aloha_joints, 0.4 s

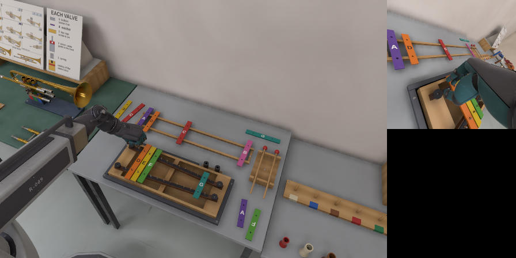R joints -26 74 55 -38 -59 77, 614 172 92, 1 0 -100, 82 -58 1, 18, tips 15 31 122, 24 64 123, 7 64 123, -9 32 79, -18 32 70. Torso joints 701. Base. Camera 263 -474 1000, 48 43 -76, 68 -74 1
[-0.447, 1.287, 0.055, -0.662, -1.030, 1.343, 0.19, 0.015, 0.031, 0.122, 0.024, 0.064, 0.123, 0.007, 0.064, 0.123, -0.009, 0.032, 0.079, -0.018, 0.032, 0.070, 0.701, 0.000, 0.000, 0.000]

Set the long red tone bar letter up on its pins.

[-0.380, 1.285, 0.056, -0.178, -0.650, 0.346, 0.19, 0.015, 0.031, 0.122, 0.024, 0.063, 0.123, 0.007, 0.065, 0.123, -0.009, 0.031, 0.078, -0.018, 0.032, 0.071, 0.701, 0.000, 0.000, 0.000]
